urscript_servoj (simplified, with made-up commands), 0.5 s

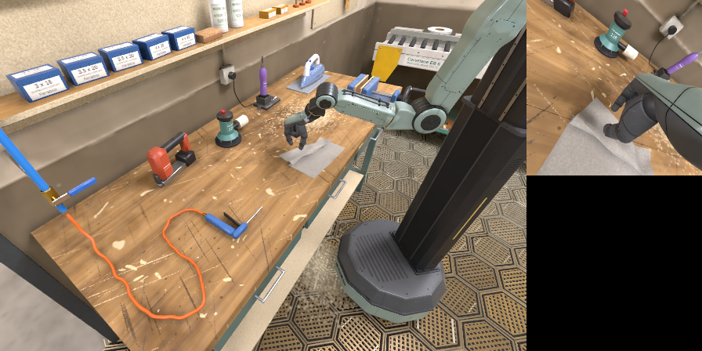R joints 16 6 100 -21 -81 38, 556 -194 961, -5 6 -100, 56 -82 -8, 19, tips 19 29 149, 20 82 150, 8 52 89, -13 48 80. Torso joints 825. Camera 812 665 1593, -10 -73 -67, -99 16 -3
servoj([0.2830, 0.1100, 1.7503, -0.3582, -1.4198, 0.6569])
rq_move(213)
set_thumb([0.019, 0.029, 0.149])
set_index([0.020, 0.082, 0.150])
set_middle([0.008, 0.052, 0.089])
set_ring([-0.013, 0.048, 0.080])
set_torso([0.825])

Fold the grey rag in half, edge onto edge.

servoj([0.1947, 0.1931, 1.5976, -0.4987, -1.3817, 0.8971])
rq_move(200)
set_thumb([0.019, 0.025, 0.149])
set_index([0.019, 0.086, 0.149])
set_middle([0.007, 0.052, 0.089])
